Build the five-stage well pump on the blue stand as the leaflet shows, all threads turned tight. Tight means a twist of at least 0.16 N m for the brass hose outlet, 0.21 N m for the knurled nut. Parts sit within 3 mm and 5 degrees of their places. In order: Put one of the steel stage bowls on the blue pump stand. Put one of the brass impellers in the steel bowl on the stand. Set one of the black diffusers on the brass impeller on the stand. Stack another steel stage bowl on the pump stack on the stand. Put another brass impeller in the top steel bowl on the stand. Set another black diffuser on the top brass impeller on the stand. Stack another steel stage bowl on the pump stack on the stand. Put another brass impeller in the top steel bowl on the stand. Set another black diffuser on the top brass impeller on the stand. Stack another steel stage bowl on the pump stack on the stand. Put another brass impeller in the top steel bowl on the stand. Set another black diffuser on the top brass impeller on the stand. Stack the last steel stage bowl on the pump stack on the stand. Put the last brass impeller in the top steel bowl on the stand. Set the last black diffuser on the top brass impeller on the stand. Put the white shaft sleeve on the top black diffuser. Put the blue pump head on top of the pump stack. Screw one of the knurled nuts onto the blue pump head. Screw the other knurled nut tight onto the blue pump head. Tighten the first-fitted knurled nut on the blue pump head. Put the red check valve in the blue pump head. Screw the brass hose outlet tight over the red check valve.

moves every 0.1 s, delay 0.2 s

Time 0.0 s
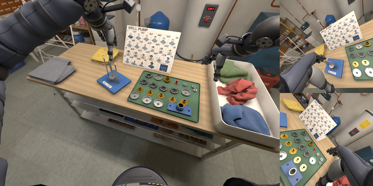C549 R577576348500600500498500600096t515488623i521606624m504606625r487607622l472604602e622509258 L470558360500600500502500400096t515512623i521394624m504394625r487393622l472396602e401540305 E498550

hold
Lm500502500
Li498500500m500519499r500511501l500502501
Li496500500m500544485r500542494l502524507
Li495500500m501554462r502563467l506554496
Lm502539457r503549448l507560468
Li498500500m502516470l505537455
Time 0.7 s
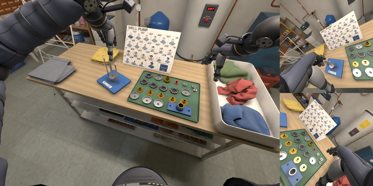C549 R577576348500600500498500600096t515488623i521606624m504606625r487607622l472604602e622509258 L470558360500600500502500400085t515512623i518395624m504429616r487425619l473412608e401540305 E498550

Lm501504488l501510466
Lm500501494l500500486
Lm500500496r500500498l500498495
Lm500500497r500499496l500499497 B500500497
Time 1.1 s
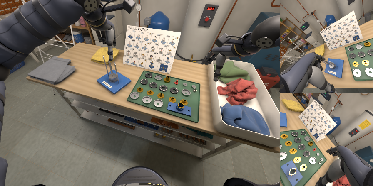C549 R577576348500600500498500600096t515488623i521606624m504606625r487607622l472604602e622509258 L470558360500600500502500400072t515512623i515395624m506456578r490460571l479462564e401540305 E498550

B502500488
Lr500500498 B504500476
R502500500 B505500464
L503500501 B506500453
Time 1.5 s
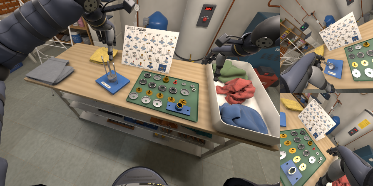C549 R577575348500600500498500600096t515488623i521606624m504606625r487607622l472604602e622509259 L470558360500600500502500400072t515512623i515394624m506456575r490459567l478461560e401540304 E498550

B508500444
R501500499 B510499436
L501500500 B511499429
R501500500 B511499425
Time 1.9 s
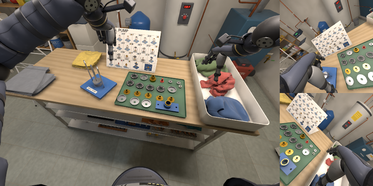C549 R577576348500600500498500600096t515488623i521606624m504606625r487607622l472604602e621509261 L470558360500600500502500400072t515512623i515394624m506456575r490460567l478461560e399540303 E498550

B511499423
R501500499 B511499422
B512499422
B511499425
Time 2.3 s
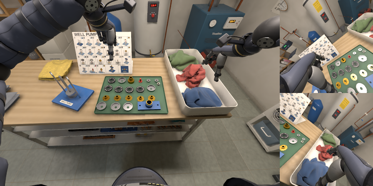C549 R577576348500600500498500600096t515488623i521606624m504606625r487607622l472604602e621509261 L470558360500600500502500400072t515512623i515394624m506456575r490460567l478461560e399540302 E498550

B510499430
B509499436
B509499444
R499499499 B507500454
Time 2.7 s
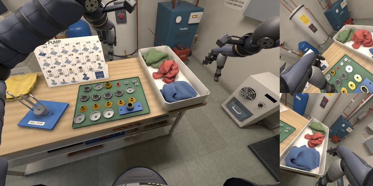C549 R577576348500600500498500600096t515488623i521606624m504606625r487607622l472604602e621509260 L470558360500600500502500400072t515512623i515394624m506456575r490460567l478461560e399540302 E498550

B505500465
R498499500 L498500499 B503500476
R498499500 B502500487
R498500500 L497500499
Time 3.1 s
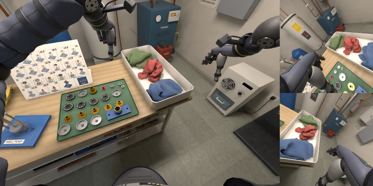C549 R577576348500600500498500600096t515488623i521606624m504606625r487607622l472604602e621509259 L470558360500600500502500400072t515512623i515394624m506456575r490460567l478461560e400540304 E498550

hold
hold
hold
hold
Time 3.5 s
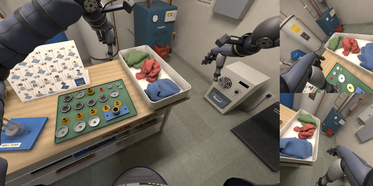C549 R577576348500600500498500600096t515488623i521606624m504606625r487607622l472604602e622509258 L470558360500600500502500400072t515512623i515394624m506456575r490460567l478461560e401540305 E498550

E503500
E521499
E551496
E584494
E607492
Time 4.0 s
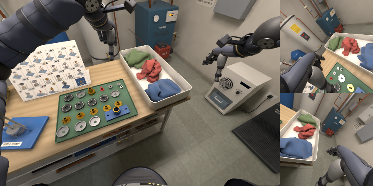C549 R579576346500600500500500600096t515488623i521606624m504606625r487607622l472604602e622509256 L472558361500600500500500400072t515512623i515394624m506456575r490460567l478461560e403540307 E500550

E613492
E599493
E568496
hold
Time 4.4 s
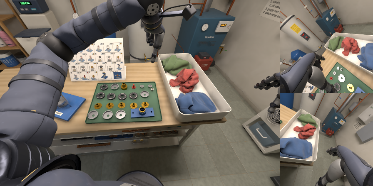C548 R618576305500600500539500592096t515488623i521606624m504606625r487607622l472604602e622510205 L525559360500600500461500408072t515512623i515394624m506456575r490460567l478461560e440540337 E522548

hold
hold
hold
hold
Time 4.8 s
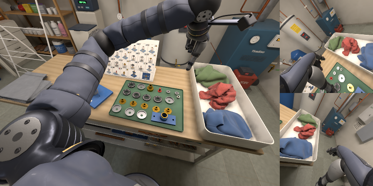C547 R632577275500600500559500581096t515488623i521606624m504606625r487607622l472604602e613510177 L554559350500600500441500419072t515512623i515394624m506456575r490460567l478461560e466541348 E536547

hold
L497510504498501497500t500498500i500501500
L495521508495502494500t500490502i500509502
L492531512493503492500t500487501i500512501
L491536514492504491500t500490501i500510501
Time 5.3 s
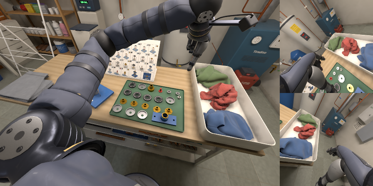C547 R632577275500600500559500580096t515488623i521606624m504606625r487607622l472604602e613510176 L555561350502600499440500420071t515512623i515395624m506456575r490460567l478461560e465542348 E536547

L491539515492504490500t500492501i500509501m500500499r500500498l501500499
L492539514492504489500t500498500i500503500m500500499r500500499l501500500
L492540514492504490500t500497500i500503500m500501500
L492540514493504492500m500500501e473523494
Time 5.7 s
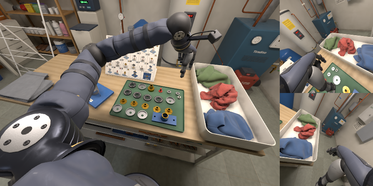C547 R632577275500600500559500580096t515488623i521606624m504606625r487607622l472604602e613510176 L552573354512599489437499423052t515499625i515407625m506456574r490460567l478461560e453555349 E536547

L492542515495504494500t499500500e479518494
L493545514496504495500t500489500i500512500m500500498r500500499l500500498
L493548514498504497500t500499500i500501500m500500499r500500501l499500500
L493549513499505498500t500495500i500505500r499500500l500500499
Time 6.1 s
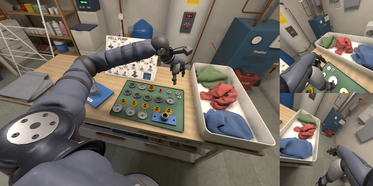C547 R632577275500600500559500580096t515488623i521606624m504606625r487607622l472604602e613510176 L549593361524594476431499427047t515496625i515411626m506457575r490460566l479461560e442566347 E536547

L493548513500504499500t500504499i500494499m500500501r500500501l500500501
L494545513500504500500
L495540511500503500500
L495534509500503500500
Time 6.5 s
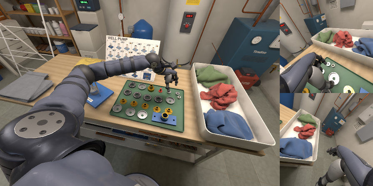C547 R632577275500600500559500580096t515488623i521606624m504606625r487607622l472604602e613510176 L546613367525593473427500432040t515491625i515416626m506457574r490460566l479461559e438574344 E536547

L496525506
L498518505500501500500
L499510502
hold
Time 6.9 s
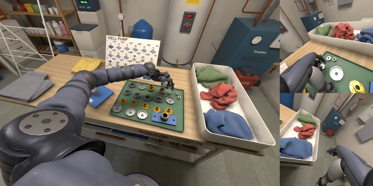C547 R632577275500600500559500580096t515488623i521606624m504606625r487607622l472604602e613510176 L544628371524593471423500436045t515494624i515412625m506457574r490460566l478461560e438580342 E536547

L500499500501500500500
hold
hold
hold
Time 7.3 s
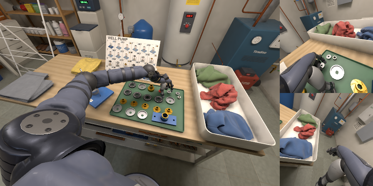C547 R632577275500600500559500580096t515488623i521606624m504606625r487607622l472604602e613510176 L544631371524593471423500436045t515494624i515412625m506457574r490460566l478461560e439581342 E536547

L506507494e504500501
L512515487
L513517485
L510516488500500499500
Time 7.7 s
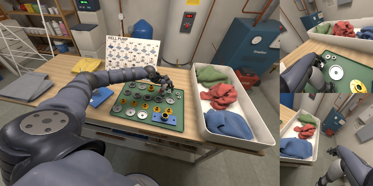C547 R632577275500600500559500580096t515488623i521606624m504606625r487607622l472604602e613510176 L546633370524593471423500436045t515494624i515412625m506457574r490460566l478461560e439581342 E536547

L506515493
L502513497
L501507499
hold
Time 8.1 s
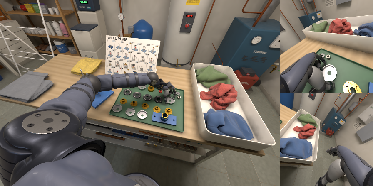C547 R632577275500600500559500580096t515488623i521606624m504606625r487607622l472604602e613510176 L549639366524593471423501436045t515494624i515412625m506457574r490460566l478461560e442584342 E536547

L500501500
hold
Lt500494500i500506500
Lt500493500i500507500
L500501500500500500500i500507500
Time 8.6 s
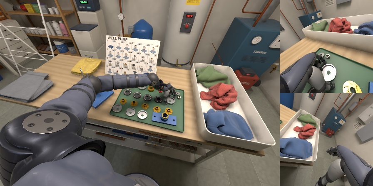C547 R632577275500600500559500580096t515488623i521606624m504606625r487607622l472604602e613510176 L550640365524593471423500436045t515495624i515412625m506457574r490460566l478461560e443585341 E536547

Lt499494500i499506500
Li499505500
Lt499500500i500501500
Lt500495500i501505500r500500499l500500499
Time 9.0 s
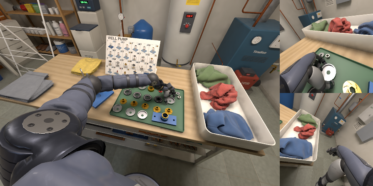C547 R632577275500600500559500580096t515488623i521606624m504606625r487607622l472604602e613510176 L550640365524593471423500436036t516490624i515420625m506457574r490460566l478461560e443585341 E536547

Lt500489500i501510500m500500497r500500497l501500497
L500499500t500484499i501514499
L499489500i501513498m500500497r500500497l501499497
L498476500t501484498i502516497m500500497r500500497l501500497
L493465501500498500500m500500497r500500497l500500498
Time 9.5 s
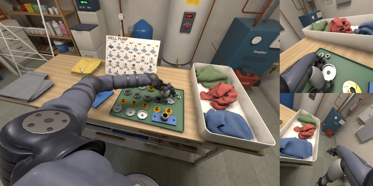C547 R632577275500600500559500580096t515488623i521606624m504606625r487607622l472604602e613510176 L550640365524593471423500436034t515489624i515422626m506457572r490460564l479461557e443585341 E536547

L484460501500496500500m500500497r500500497l500500498
L470462502500492500500
L458468503500489500500m500500497r500499497l500499498
L451472503499488500500e455477490
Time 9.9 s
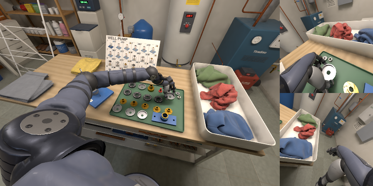C547 R632577275500600500559500580096t515488623i521606624m504606625r487607622l472604602e613510176 L547630365525593472425500434034t515489624i515422625m506457569r491460561l479461555e438580342 E536547

L449475503499487500500m500500497l500499498e455474487
L449475504500487500500i501515498m500499498r499499499
L449476503500487500500
L449476503499486500500
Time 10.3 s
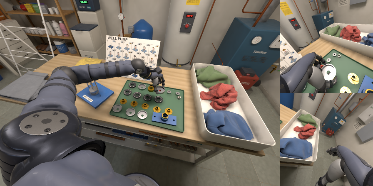C547 R632577275500600500559500580096t515488623i521606624m504606625r487607622l472604602e613510176 L527615367530593477438500421034t515489624i515422625m506456565r491459558l479459552e419570338 E536547

L448476503499486501500m500499499r500499499l500499499
L448476503499487501500
L449477503500487500500
L448479504500486500500
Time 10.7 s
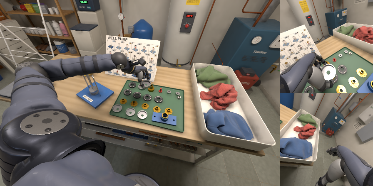C547 R632577275500600500559500580096t515488623i521606624m504606625r487607622l472604602e613510176 L508606369534593483454500411034t516488624i515422625m506455564r490459557l478459551e401559328 E536547

L447481504500486500500
L446483503499486500500
L446486503499486500500
L445488504500486500500e484478460
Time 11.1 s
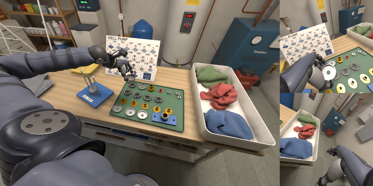C547 R632577275500600500559500580096t515488623i521606624m504606625r487607622l472604602e613510176 L482595371537593491475500403035t516488624i515422625m506455563r490458556l478458551e387547313 E536547

L444490504500485501500e486482460
L444492503500485501500e489485462
L444495503500485500500
L444497504500485500500
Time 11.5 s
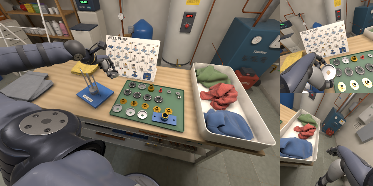C547 R632577275500600500559500580096t515488623i521606624m504606625r487607622l472604602e613510176 L459590373538593499497500400035t516488624i515422625m506455563r490458556l478458551e379537296 E536547

L444498504499485500500
L445499503500485501500
L447499503500486501500
L453499503500487500500
